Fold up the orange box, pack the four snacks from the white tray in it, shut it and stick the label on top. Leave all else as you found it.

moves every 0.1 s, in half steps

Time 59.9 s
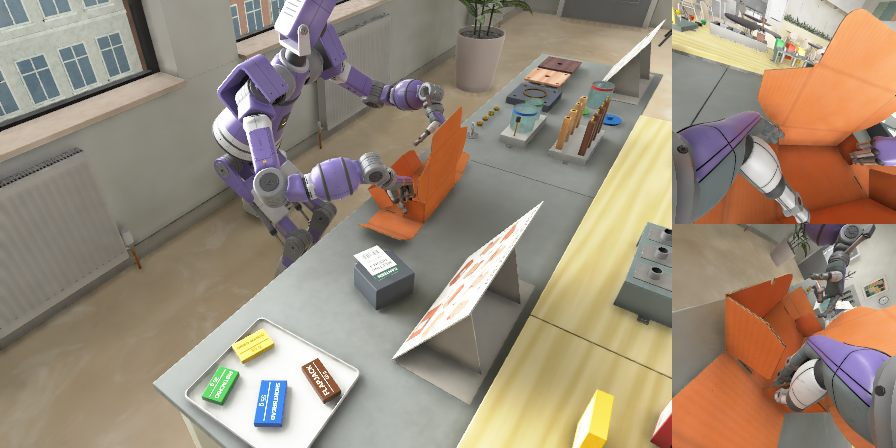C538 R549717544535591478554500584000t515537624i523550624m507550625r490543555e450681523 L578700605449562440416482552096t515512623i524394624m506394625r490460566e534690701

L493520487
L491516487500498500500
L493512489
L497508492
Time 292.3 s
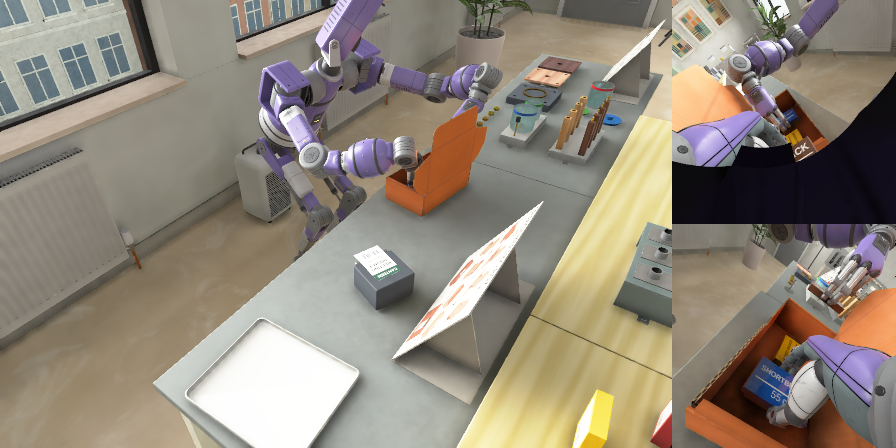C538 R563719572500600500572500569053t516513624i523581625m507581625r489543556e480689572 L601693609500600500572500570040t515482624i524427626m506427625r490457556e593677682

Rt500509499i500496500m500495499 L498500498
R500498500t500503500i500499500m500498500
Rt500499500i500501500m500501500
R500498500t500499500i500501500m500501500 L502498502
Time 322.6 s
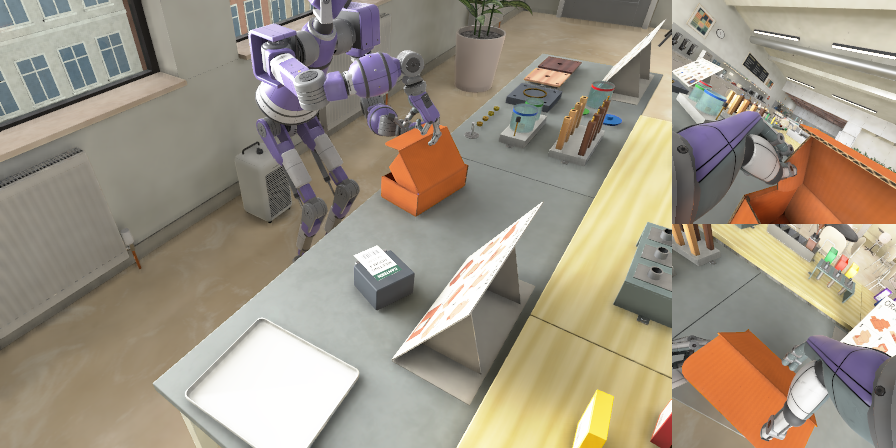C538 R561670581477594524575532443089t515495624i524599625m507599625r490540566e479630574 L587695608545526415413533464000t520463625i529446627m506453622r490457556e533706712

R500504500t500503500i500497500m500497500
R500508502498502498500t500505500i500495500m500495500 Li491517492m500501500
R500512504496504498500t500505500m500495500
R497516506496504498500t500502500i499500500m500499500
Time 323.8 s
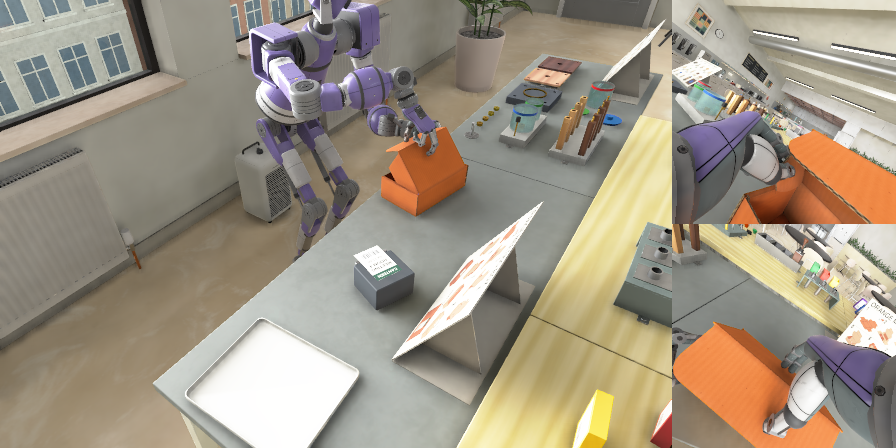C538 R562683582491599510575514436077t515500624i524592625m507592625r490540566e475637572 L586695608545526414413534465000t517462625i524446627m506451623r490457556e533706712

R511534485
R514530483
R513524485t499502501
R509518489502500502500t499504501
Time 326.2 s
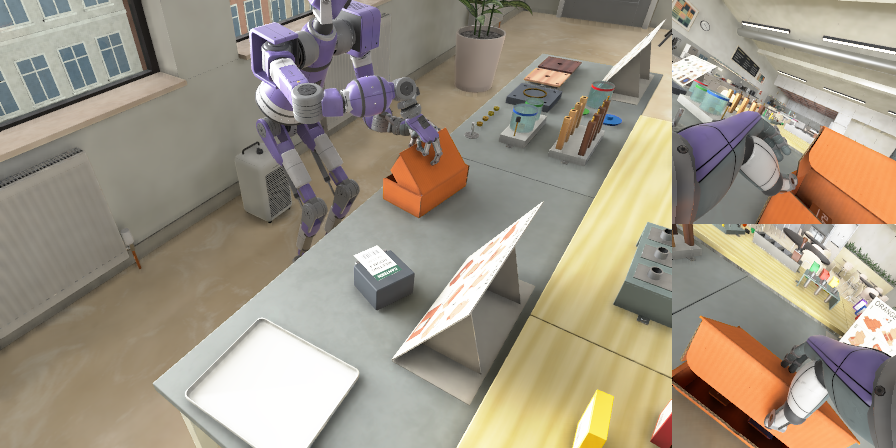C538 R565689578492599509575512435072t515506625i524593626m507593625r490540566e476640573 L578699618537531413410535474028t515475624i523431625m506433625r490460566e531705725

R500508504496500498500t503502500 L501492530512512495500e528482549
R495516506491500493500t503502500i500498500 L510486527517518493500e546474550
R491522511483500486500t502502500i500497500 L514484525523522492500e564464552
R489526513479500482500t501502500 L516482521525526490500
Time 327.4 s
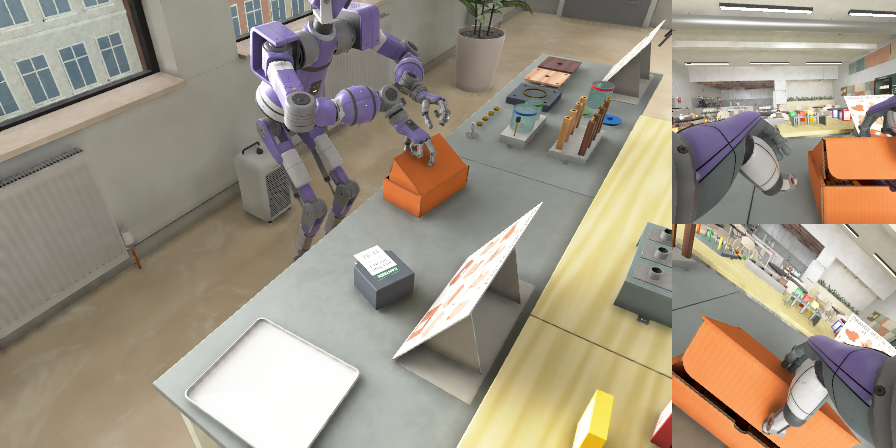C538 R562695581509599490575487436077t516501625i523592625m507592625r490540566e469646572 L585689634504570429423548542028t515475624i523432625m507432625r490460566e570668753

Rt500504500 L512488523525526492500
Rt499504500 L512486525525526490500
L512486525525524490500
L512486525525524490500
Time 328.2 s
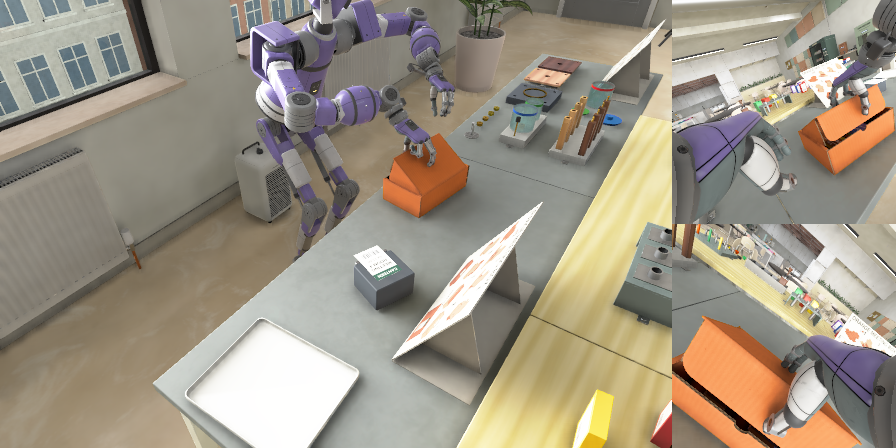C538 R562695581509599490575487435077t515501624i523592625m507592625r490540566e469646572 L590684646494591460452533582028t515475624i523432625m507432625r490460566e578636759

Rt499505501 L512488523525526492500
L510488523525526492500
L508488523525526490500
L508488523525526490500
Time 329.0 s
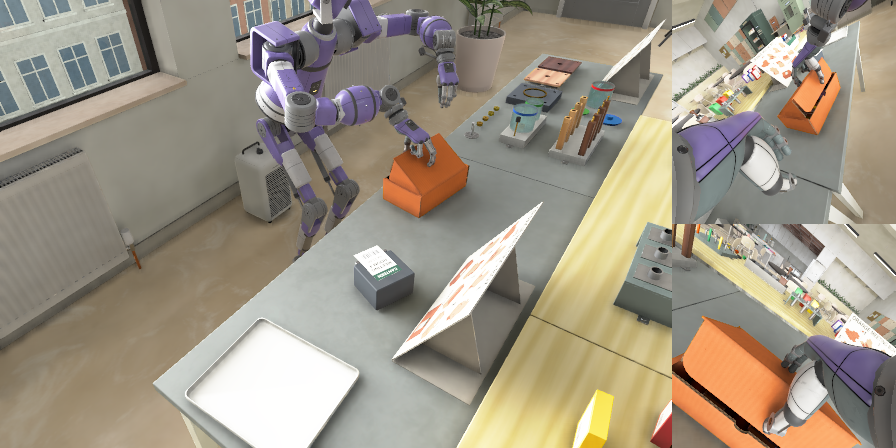C538 R562695581509599490575487435077t515501625i523592625m507592625r490540566e470646572 L594679657498600496489504599028t515475624i523432625m507432625r490460566e580636756

L503494512512512495500
L502496504506508497500
hold
hold
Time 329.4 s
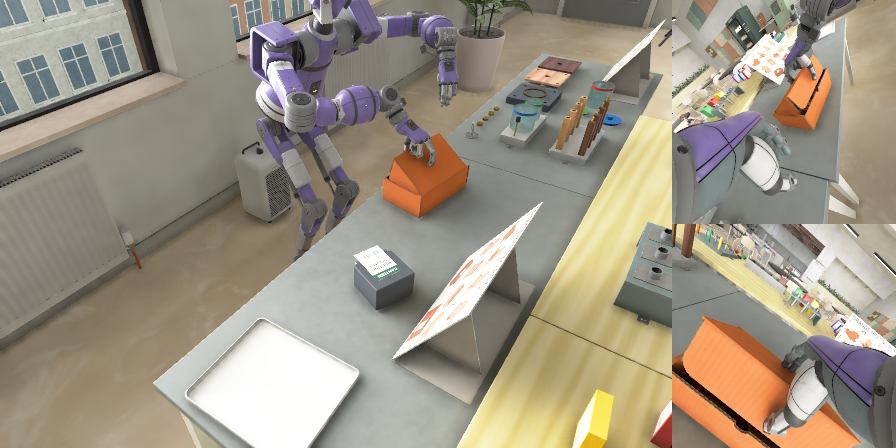C538 R562695581509599490575487435077t515501624i523592625m507592625r490540566e470646572 L594679658500600500494500600028t515475624i523432625m507432625r490460566e581637755

hold
Ri501497500
hold
Ri501497501 L502502500
Rt498506500
L500502500
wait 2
R500506500498500498500t499504500i500499500m500498500
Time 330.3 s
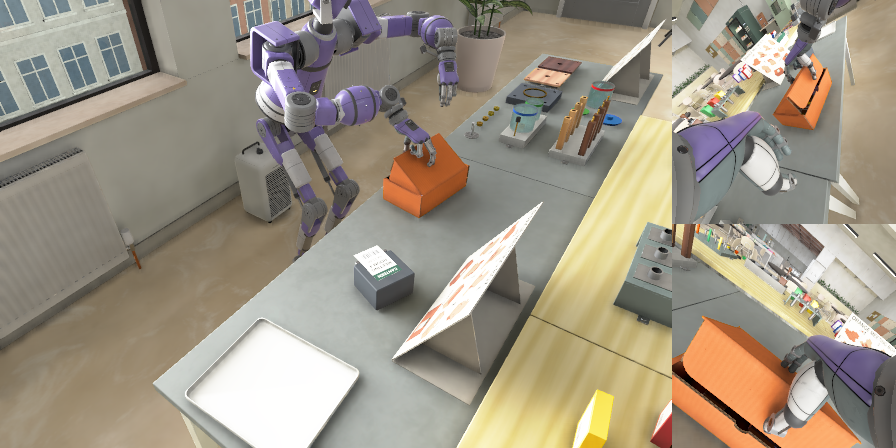C538 R562695581509599490575486435076t515501624i524593626m507592625r490540566e470646572 L595679658500600500494500600028t515475624i523432625m507432625r490460566e581637755

R498510500495500493500t500510500i500497500m500496500r500500499
R498518502489500491500t501510501r500500498
R496522504487500489500i500496500m500496500r500500497
R496520504489500491500r500500497
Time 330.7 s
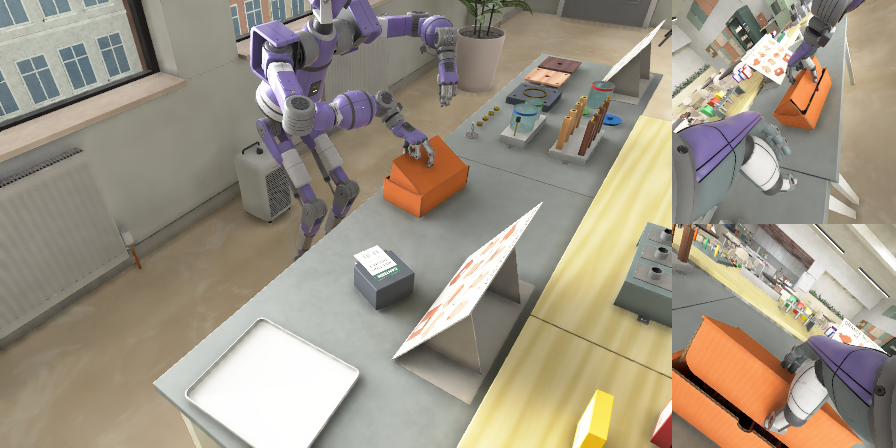C538 R562697581516597482574476437071t515505625i524592625m507591625r490540564e468649572 L595679658500600500494500600028t515475624i523432625m507432625r490460566e581637755

R498516502493500493500r500500497
Rt500506500r500500497
hold
R500506500500500500500t500504500i500498500r500501498
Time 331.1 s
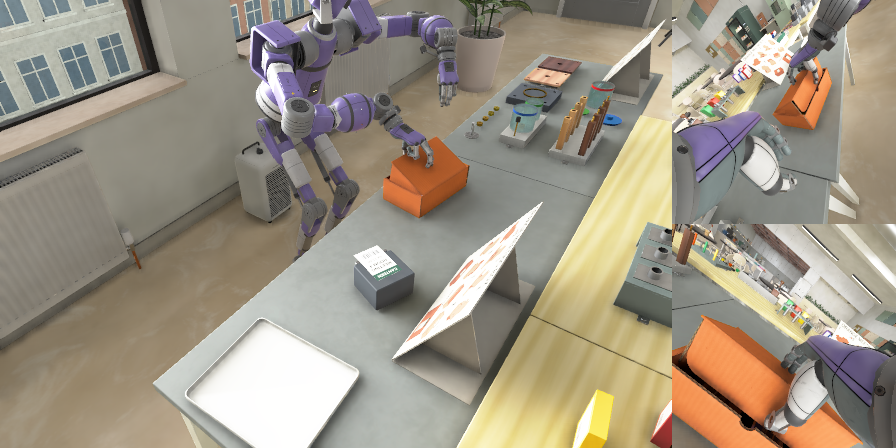C538 R562698581519596479573472437071t515505625i524591625m507590625r490540561e467651572 L595679658500600500494500600028t515475624i523432625m507432625r490460566e581637755

Rt500503500i500499500m500499500
Rt500502500r500501500
Rt500501500i500500501
R500504498502498502500t500501500i500499500m500499500e500492498
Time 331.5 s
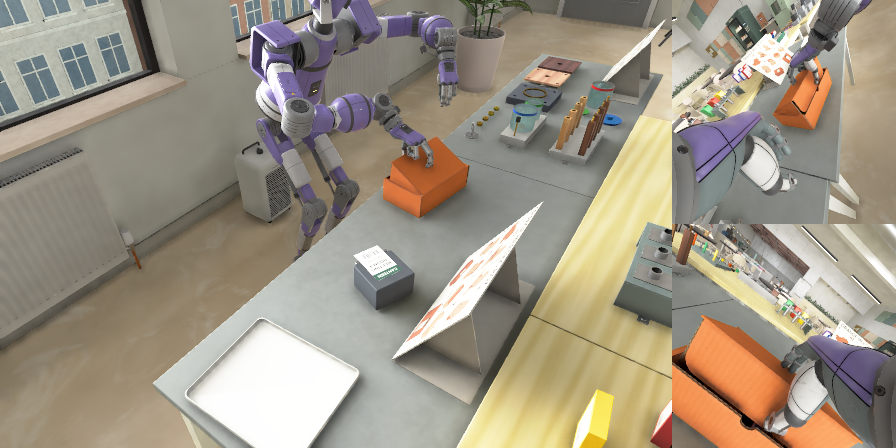C538 R562698582519596479573472438074t515503624i524592626m507591625r490542560e467651572 L595679658500600500494500600028t515475624i523432625m507432625r490460566e581637755

R498504498504498502500t500501500i500500499m500501500
R496504496508498505500t500501500i500501499r500499500
R496504496510498505500t499500500i500502500m500502500
R494504495509498507500t499500501i500502501m500502501
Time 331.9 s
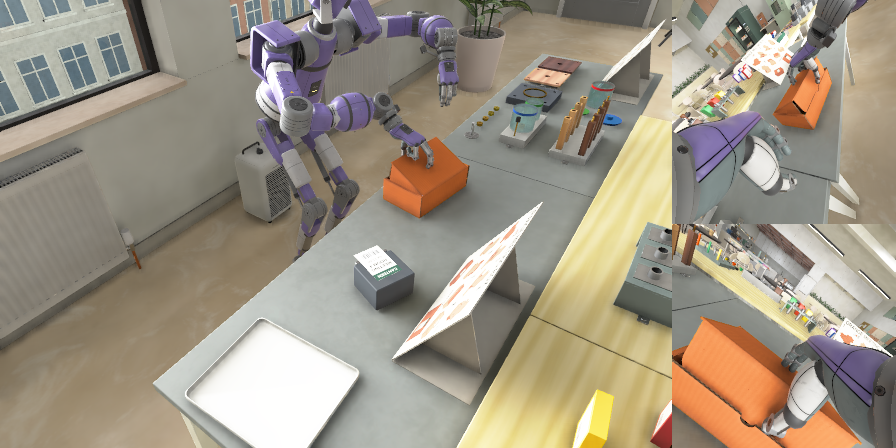C538 R561698582517597484575477438080t516500624i524595625m507594624r490541560e466649572 L595679658500600500494500600028t515475624i523432625m507432625r490460566e581637755

R492506497511498509500t499497501i500505501m500505501r500500501
R492508501513500511500t499490500i499506501m499510501r500500503
R490512505513502515500t499487498i499511498m499513500r500500504
R491516507515502517500t500491498i499508497m499511499r500500504
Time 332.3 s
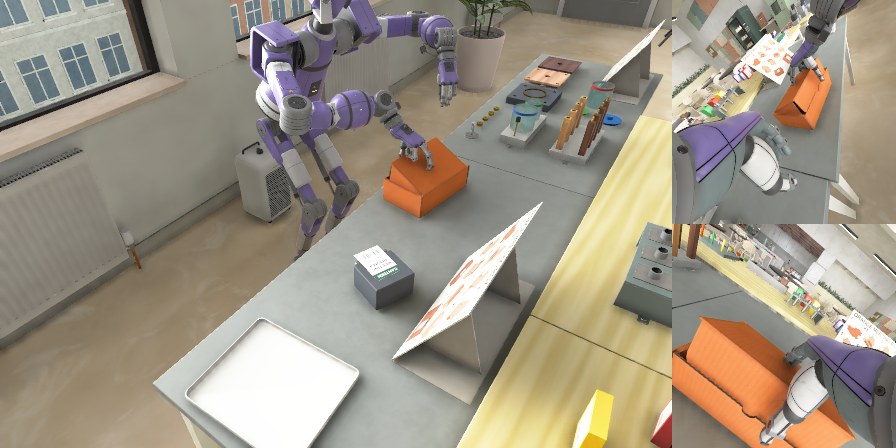C538 R559699582509599492576488436096t515490624i524607624m506608625r490541563e466648571 L595679658500600500494500600028t515475624i523432625m507432625r490460566e581637755

R493518507516502520500m499507500
R495518506516502521500m500502500r500500502
R498520504518500522500i500498501m500499501e522490504
R498518500515500517500i500496502m500496501
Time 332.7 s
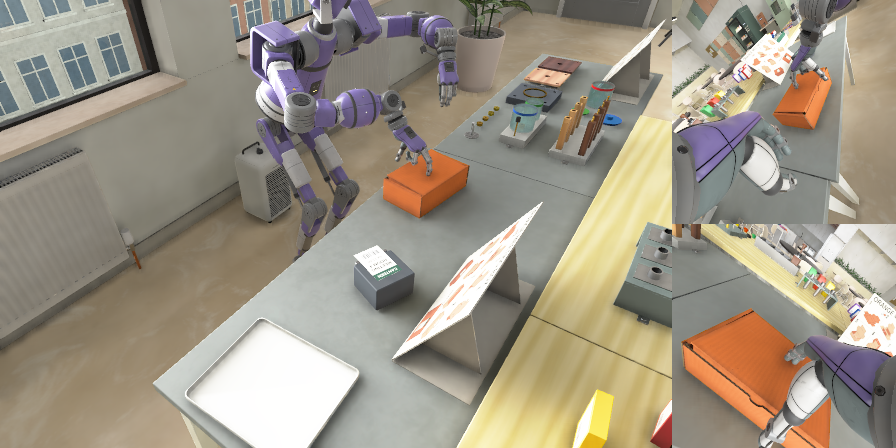C538 R558702584496600503576505435096t515488623i523609623m506614624r490541566e469646572 L595679658500600500494500600028t515475624i523432625m507432625r490460566e581637755

R500510500511500513500m500494502
R500498500m500492502
R498488502m500491502
R492468503502496502500m500490502
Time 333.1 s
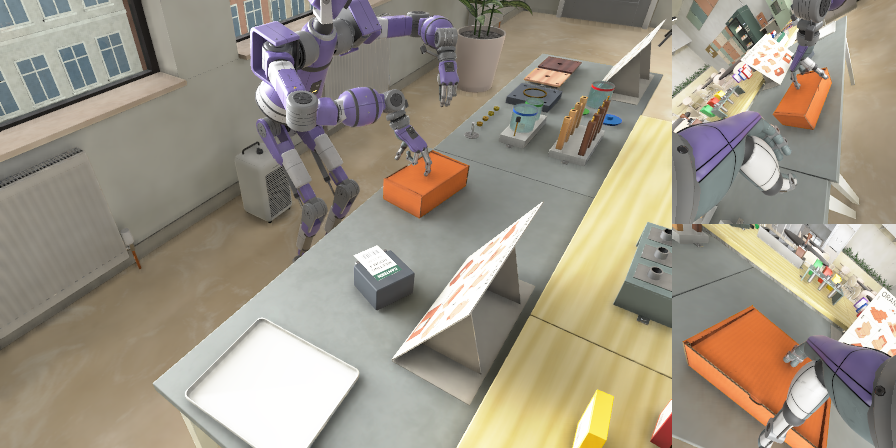C538 R558701584492600506576510435096t515488623i523606624m506608625r490541566e471645572 L595679658500600500494500600028t515475624i523432625m507432625r490460566e581637755

R487446507502490500500m500497500
R475436512500480498500m500501500 L500500500
R463438515500474498500e453464482
R445446513500468496500
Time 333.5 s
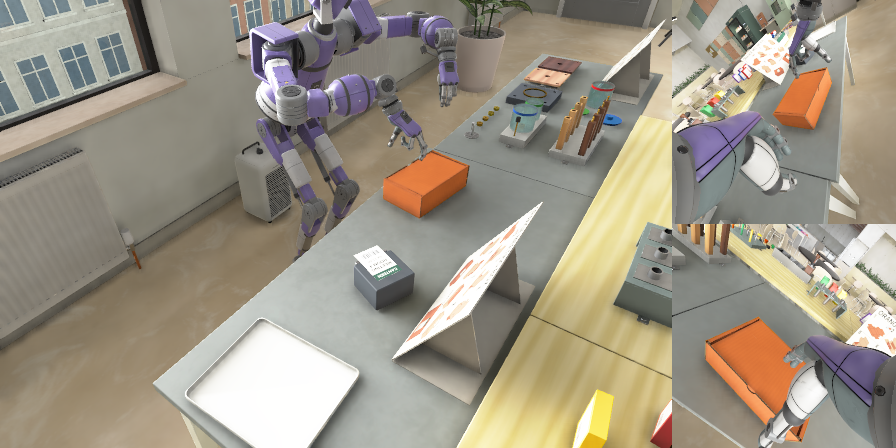C538 R552689586493600505584509446096t515488623i523606624m506606626r490541566e464639569 L595679658500600500494500600028t515475624i523432625m507432625r490460566e581637755

R433462508498466496500
R422476501498464496500
R416488495500466496500 L500500500502498500500
R412490492500466496500
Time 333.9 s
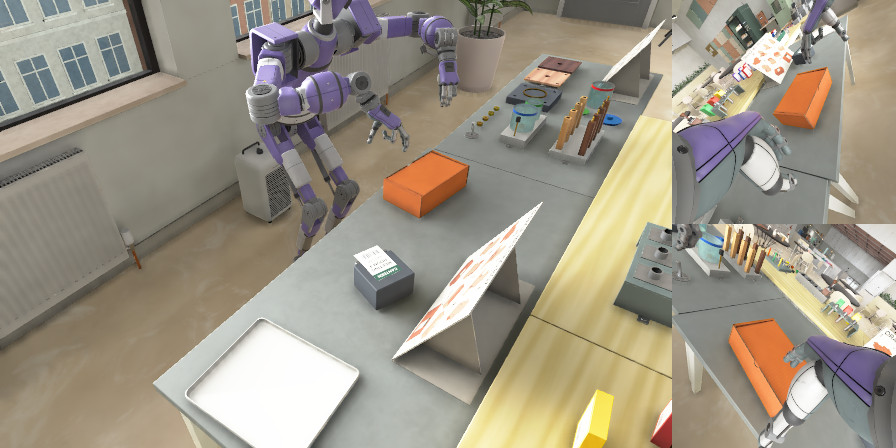C538 R534682586496600502596504472096t515488623i523606624m506606626r490541566e444636567 L595679658500600500493500600028t515475624i523432625m507432625r490460566e581638755

R412490494500464498500 L500500500500500500500
R414492494500464498500
R412492492500464496500 L500500500
R414492492500466496500
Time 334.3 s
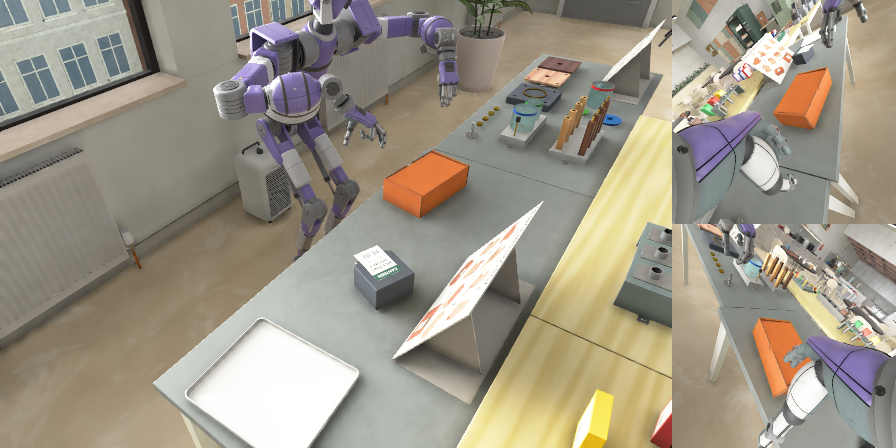C538 R515680585499600501600501499096t515488623i523606624m506606626r490541566e421634571 L595679658500600500493500600028t515475624i523432625m507432625r490460566e581638755

R420492493498470498500
R440492495498476498500
R460496497500482500500
R480500498
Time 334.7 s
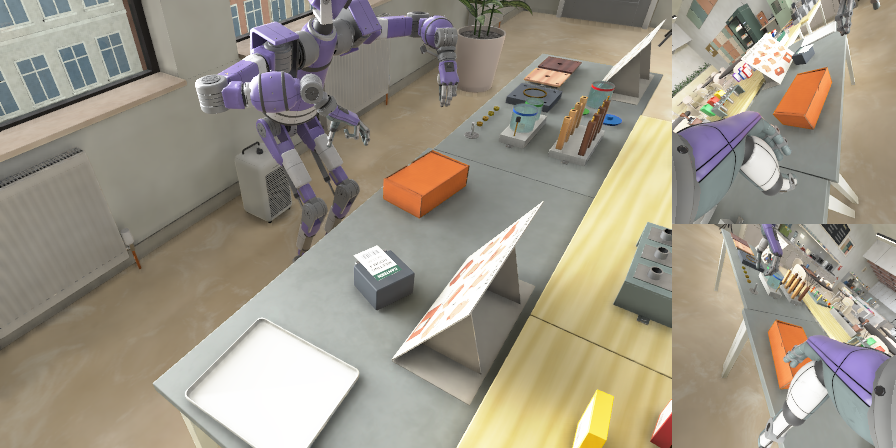C538 R504679584500600500599500515096t515488623i523606624m506606626r490541566e406632578 L595679658500600500493500600028t515475624i523432625m507432625r490460566e581638755

R494500499
hold
R500500500500500500500
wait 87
Re498510502
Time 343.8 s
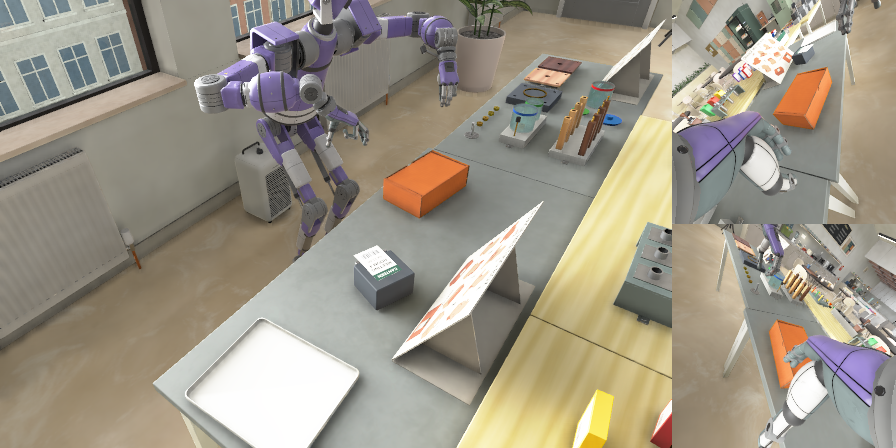C538 R503679584500600500599500515096t515488623i523606624m506606626r490541566e406632578 L595679658500600500493500600028t515475624i523432625m507432625r490460566e581638755

Re502518500
Re504520500
Re504524500
Re502524502
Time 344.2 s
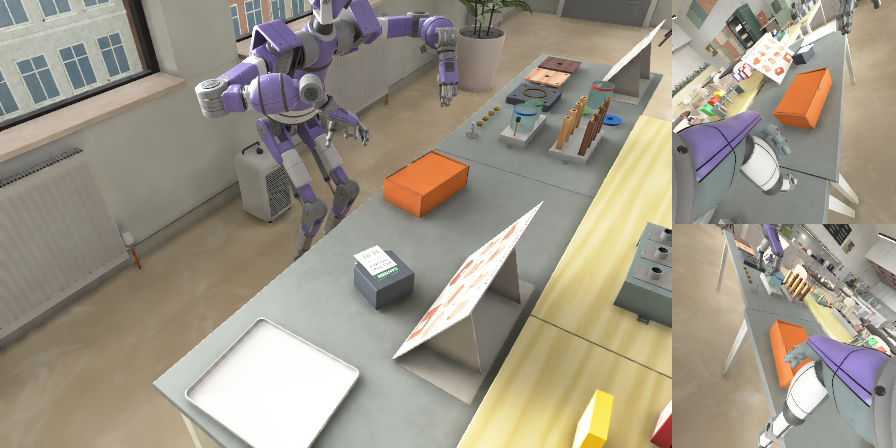C538 R503679584500600500599500515096t515488623i523606624m506606626r490541566e406636578 L595679658500600500493500600028t515475624i523432625m507432625r490460566e581638755

Re502528502
Re504530502
Re506534503
Re510538503
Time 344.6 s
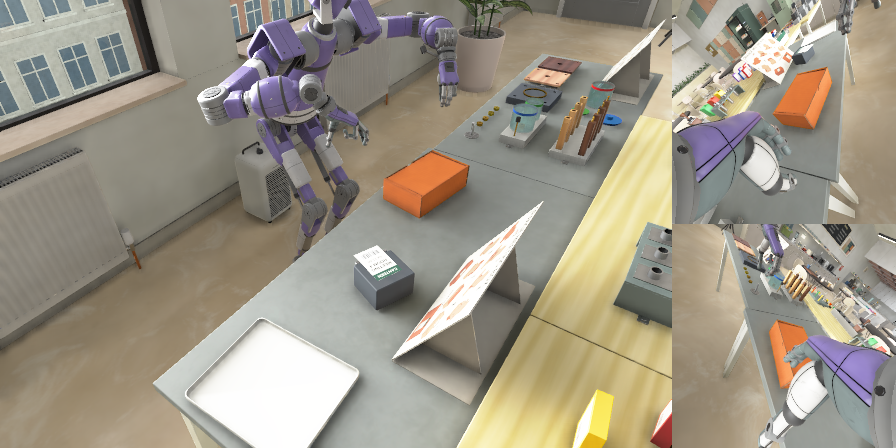C538 R503679584500600500599500515096t515488623i523606624m506606626r490541566e407643579 L595679658500600500493500600028t515475624i523432625m507432625r490460566e581638755

Re510546505
Re513552507
Re519562510
Re527568512
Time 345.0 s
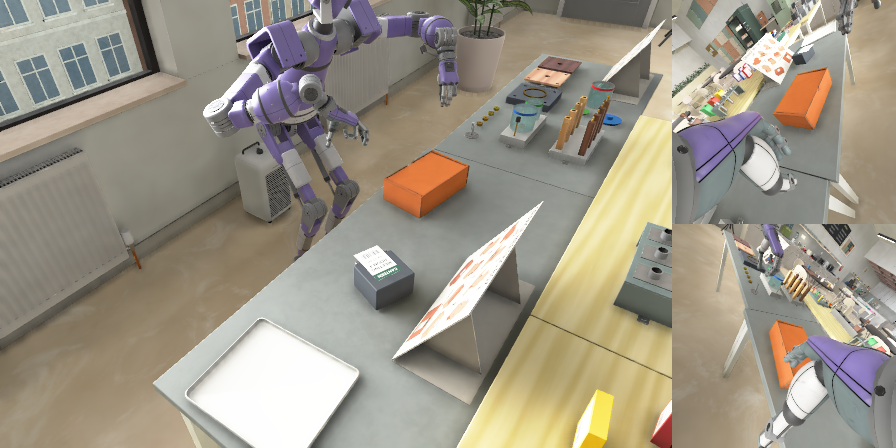C538 R503679584500600500599500515096t515488623i523606624m506606626r490541566e410654580 L595679658500600500493500600028t515475624i523432625m507432625r490460566e581638755

Re535574515
Re543578518
Re550576522
Re543556518
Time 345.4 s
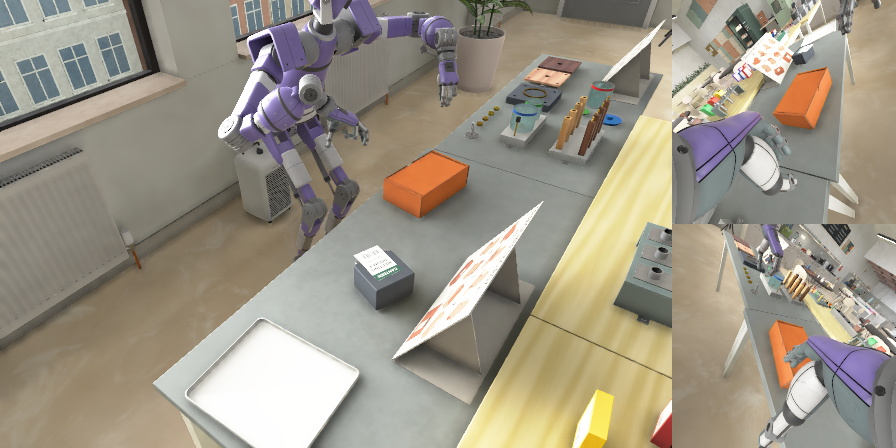C538 R503679584500600500599500515096t515488623i523606624m506606626r490541566e418670584 L595679658500600500493500600028t515475624i523432625m507432625r490460566e581638755

hold
hold
hold
hold
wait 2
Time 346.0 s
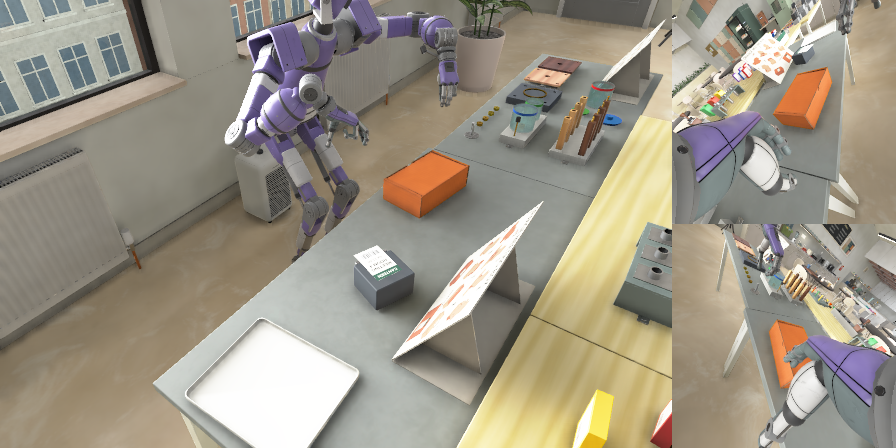C538 R503679584500600500599500515096t515488623i523606624m506606626r490541566e421673585 L595679658500600500493500600028t515475624i523432625m507432625r490460566e581638755

hold
B503497500
B509490501
B516482503
B522475504
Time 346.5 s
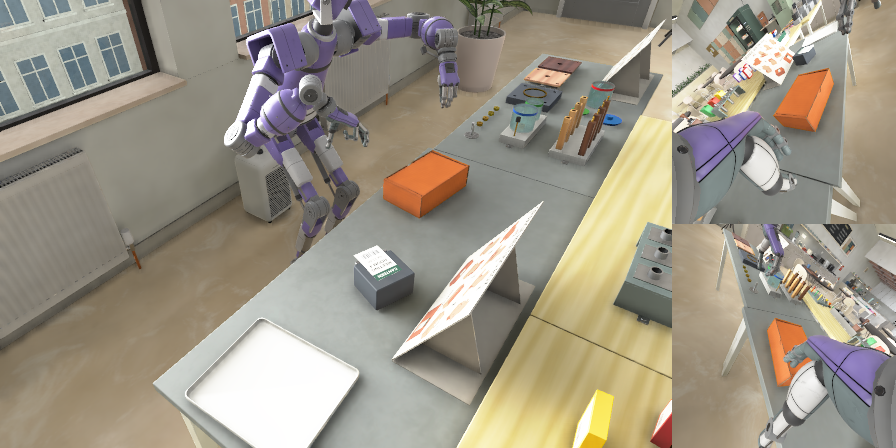C538 R503679579500600499599500515096t515488623i523606624m506606626r490541566e421673580 L594679654500600500493500600028t515475624i523432625m507432625r490460566e580638750

B526471505
B528470505
B527472504
B522476503
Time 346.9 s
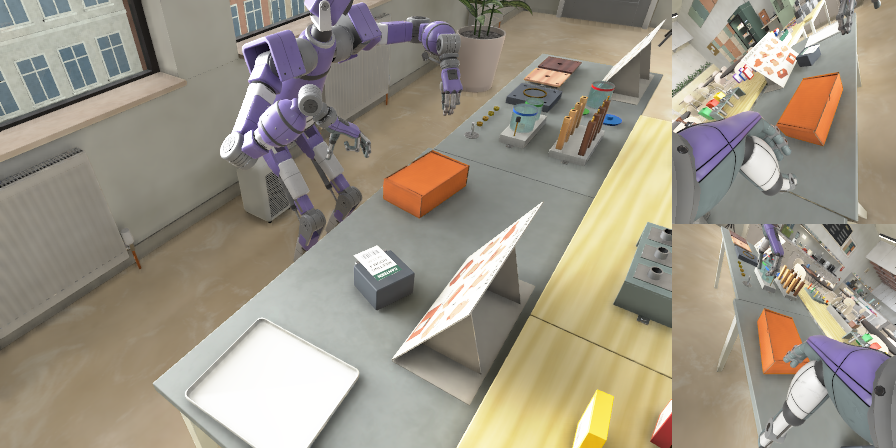C538 R504679562500600500599500517096t515488623i523606624m506606626r490541566e421673562 L594679638500600500491500600028t515475624i523432625m507432625r490460566e578638734

B515483503
B508491502
hold
hold
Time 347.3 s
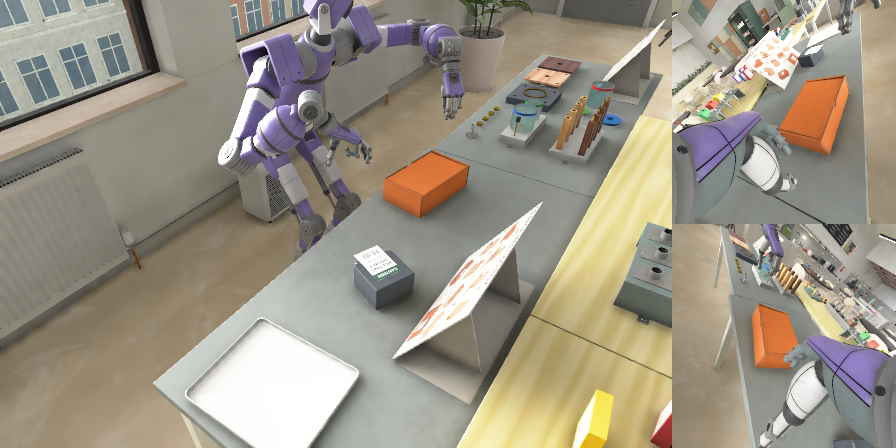C538 R504679556500600500598500517096t515488623i523606624m506606626r490541566e421673555 L594679632500600500491500600028t515475624i523432625m507432625r490460566e578638728

hold
hold
hold
hold
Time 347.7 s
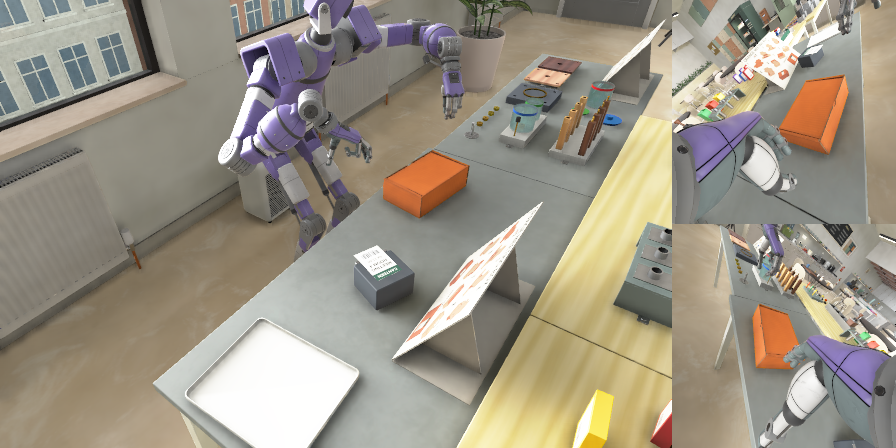C538 R504679556500600500598500517096t515488623i523606624m506606626r490541566e421673556 L594679632500600500491500600028t515475624i523432625m507432625r490460566e578638729

hold
hold
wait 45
R499504488501502494500t500507501i500494501m500498499
R498508472499504488500t500513501i500488501m500492499
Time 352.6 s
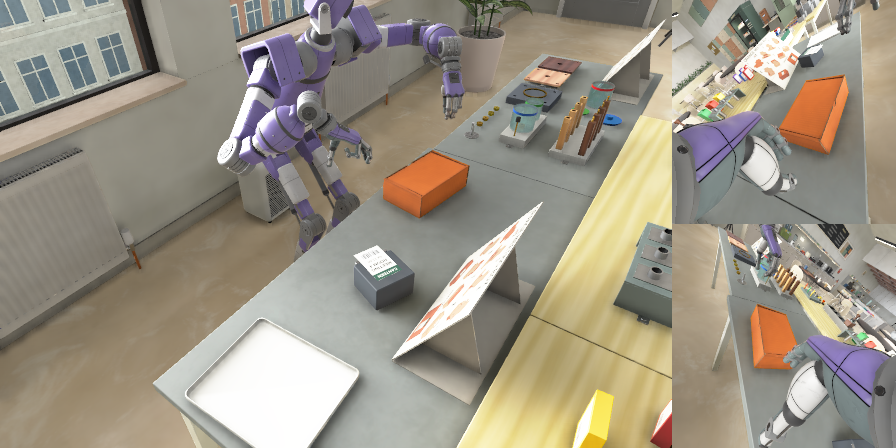C538 R504680554503600500599497516096t515491624i523602625m506605625r490541566e421674556 L594679632500600500491500600028t515475624i523432625m507432625r490460566e578638728

R496514453500508480500t500516501i500485501m500488500
R493518439498510472500t500514500i500487500m500487500
R492522431499512468500t500513500i500487500m500487500
R494524427497512468500t500514500i500488500m500488500
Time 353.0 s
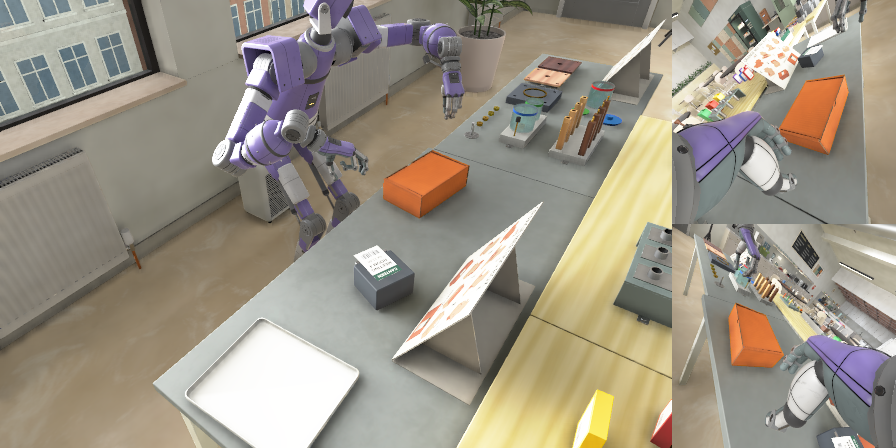C538 R504683541524597498597477509062t515509624i523584625m506589625r490541566e414679564 L594679632500600500491500600028t515475624i523432625m507432625r490460566e578638729

R494526427497512468500t500514500i500488500m500488500
R494524429499512468500t500512500i500488500m500488500
R494524429499512468500i500495500m500488500e519540538
R492526427497512468500t500501500i500495500m500493500
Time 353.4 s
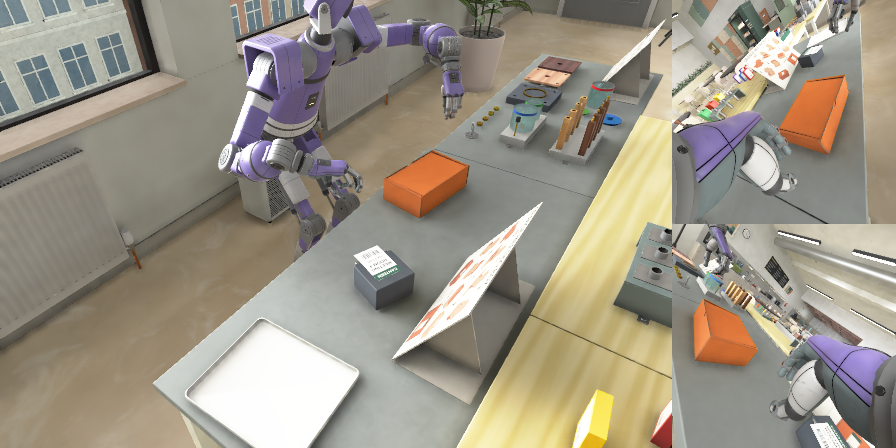C538 R503688525546588495589454501036t515523624i523572625m506574625r490541566e415687573 L594679632500600500491500600028t515475624i523432625m507432625r490460566e578638729

R494526427497512468500t500502500m500495500
R494526427497512466500m500499500
R496524429497512466500t501515497i499493499m500493498r500500498
R496526429499514468500t500501500i500499500m500499500r500499500
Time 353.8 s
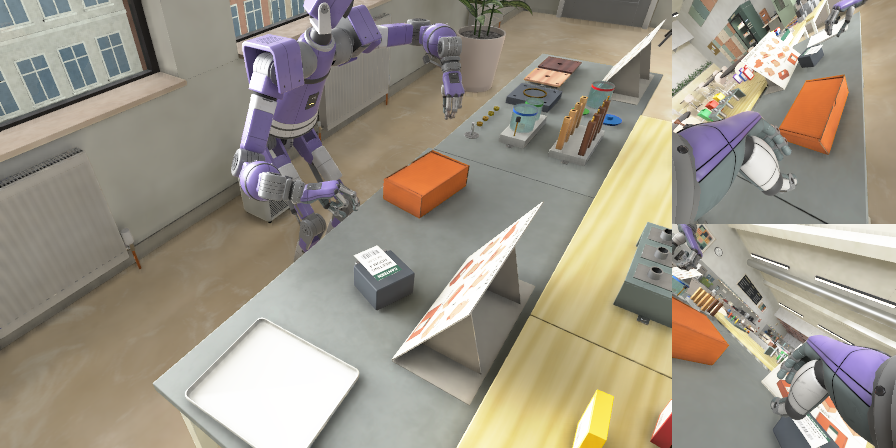C538 R503693509567574488574432495024t516529623i523567625m506569624r490541565e422694577 L594679632500600500491500600028t515475624i523432625m507432625r490460566e578638728

R500530434499514468500t501511498i500494499m500494499r500500499
R505538438497512468500t499493501i501503500m500502501r500500501
R513546447497512470500
R518550455499512470500i500504501
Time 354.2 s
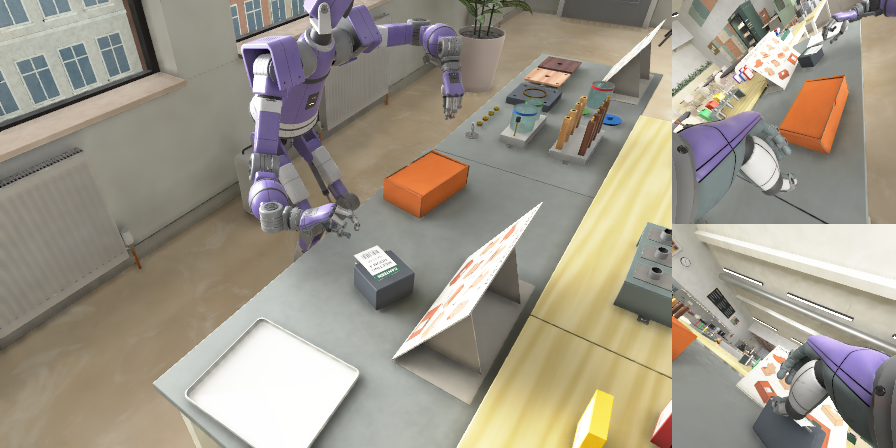C538 R505701496581555481554417490029t515526624i524569625m506569625r490540566e435696576 L594679632500600500491500600028t515475624i523432625m507432625r490460566e578638728

R517542469498510478500
R512530481499506486500
R505516490
R502506496500502498500
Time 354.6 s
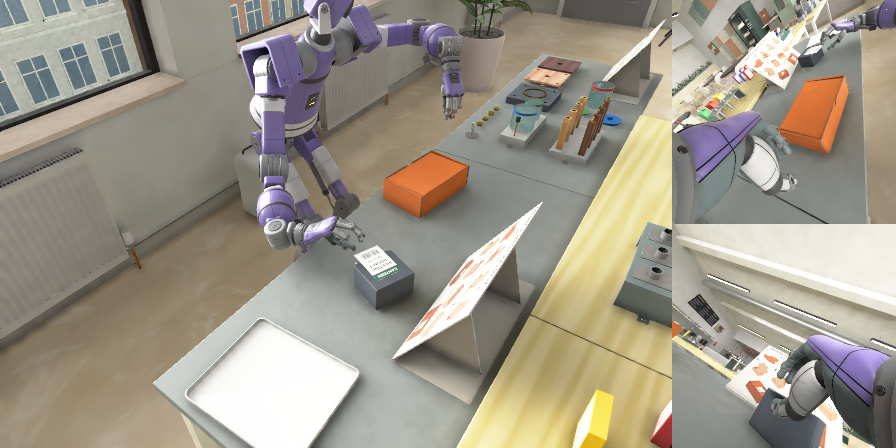C538 R507706493586547478545412488031t515524624i523570626m506570625r490540566e443696574 L594679632500600500491500600028t515475624i523432625m507432625r490460566e578638728

hold
hold
hold
hold
R498500502
